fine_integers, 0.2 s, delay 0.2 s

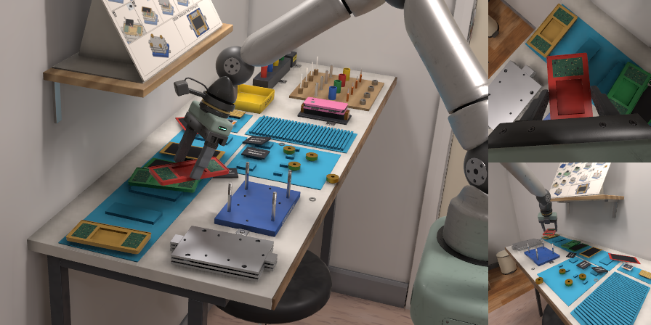R 629 8 116, 30 31 -90, 72 -69 0, 71. Camera 67 1387 839, 28 -86 -43, -94 -33 5
62887,770,11639,-26700,-11454,-6052,7149

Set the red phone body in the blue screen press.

57941,-2422,12084,-24280,-15112,-5390,6500
